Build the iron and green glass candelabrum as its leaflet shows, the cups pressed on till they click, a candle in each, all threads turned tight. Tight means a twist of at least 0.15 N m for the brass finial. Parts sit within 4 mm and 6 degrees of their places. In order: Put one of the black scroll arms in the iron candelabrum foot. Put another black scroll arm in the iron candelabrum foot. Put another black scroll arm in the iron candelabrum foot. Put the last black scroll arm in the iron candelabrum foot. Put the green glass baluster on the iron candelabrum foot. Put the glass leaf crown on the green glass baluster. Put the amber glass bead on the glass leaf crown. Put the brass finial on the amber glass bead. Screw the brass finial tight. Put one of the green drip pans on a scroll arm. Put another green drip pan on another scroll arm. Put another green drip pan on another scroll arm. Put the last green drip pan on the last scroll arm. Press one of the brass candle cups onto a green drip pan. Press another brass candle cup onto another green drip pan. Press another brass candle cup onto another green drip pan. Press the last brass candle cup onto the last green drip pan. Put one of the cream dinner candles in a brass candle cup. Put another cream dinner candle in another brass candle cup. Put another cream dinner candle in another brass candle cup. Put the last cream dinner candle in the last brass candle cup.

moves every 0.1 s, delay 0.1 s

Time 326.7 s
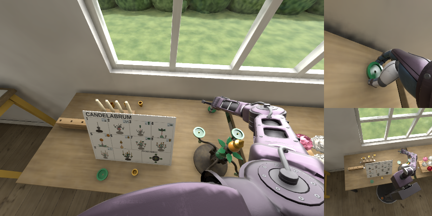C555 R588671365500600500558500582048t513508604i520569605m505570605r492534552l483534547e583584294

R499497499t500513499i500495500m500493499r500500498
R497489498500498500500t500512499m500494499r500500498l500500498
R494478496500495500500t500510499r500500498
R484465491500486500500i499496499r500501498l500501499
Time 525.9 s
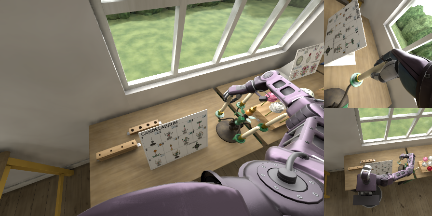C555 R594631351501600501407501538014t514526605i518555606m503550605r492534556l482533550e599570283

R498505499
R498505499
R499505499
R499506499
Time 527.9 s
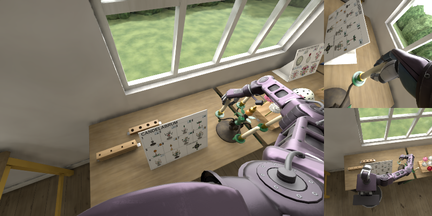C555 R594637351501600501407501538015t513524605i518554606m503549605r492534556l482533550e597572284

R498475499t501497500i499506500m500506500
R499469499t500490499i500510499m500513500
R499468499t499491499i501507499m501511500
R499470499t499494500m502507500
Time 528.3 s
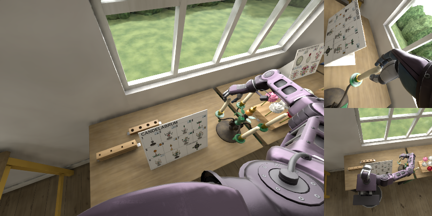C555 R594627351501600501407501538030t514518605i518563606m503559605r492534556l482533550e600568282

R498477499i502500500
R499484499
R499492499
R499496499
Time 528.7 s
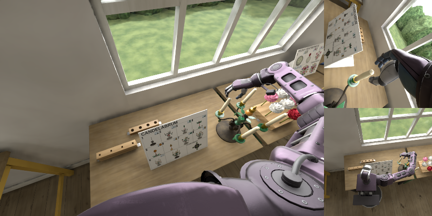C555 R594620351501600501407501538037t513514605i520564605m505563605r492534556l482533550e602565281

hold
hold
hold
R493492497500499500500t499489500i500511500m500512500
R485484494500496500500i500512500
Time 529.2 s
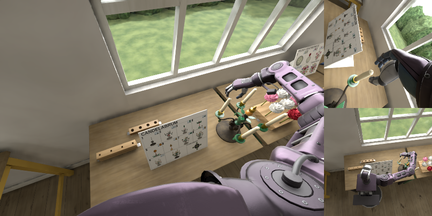C555 R594619351501600501407501538037t513514605i520564605m505564605r492534556l482533550e602564281

R471475489500491500500
R459471484500486500500
R449468480500481500500
R444467479500477501500
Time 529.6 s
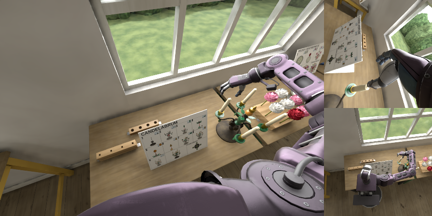C555 R582610347501600501403501525059t512504605i520576605m505575605r492534556l482533550e604561278

R444470479499477501500
R447474480499479501500e496494509
R454480482499484500500e496492509
R461485485500488500500e496492509
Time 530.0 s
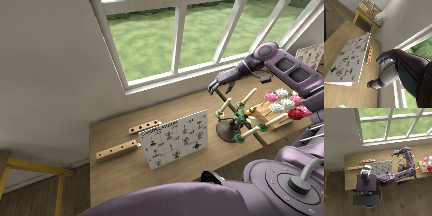C555 R562599339501600501400501497060t512503605i520576605m505575605r492534556l482533550e604559279

R471492489500492501500
R479497492500495501500
R489500495
hold
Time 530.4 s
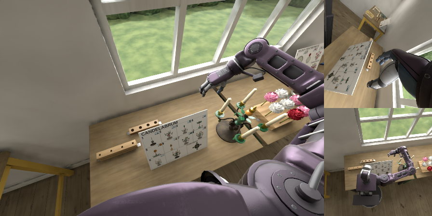C555 R552596335501600501401501487060t512503605i520576605m505575605r492534556l482533550e603557281

hold
hold
hold
hold
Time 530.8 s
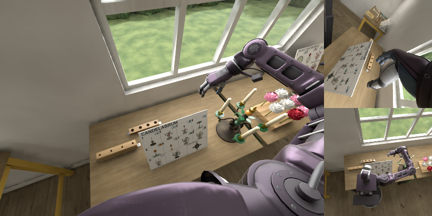C555 R552596335500600501401500487060t512503605i520576605m505575605r492534556l482533550e603557281

hold
hold
hold
hold
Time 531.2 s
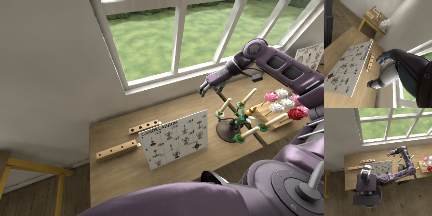C555 R552596335500600501401500487060t512503605i520576605m505575605r492534556l482533550e603557281

done
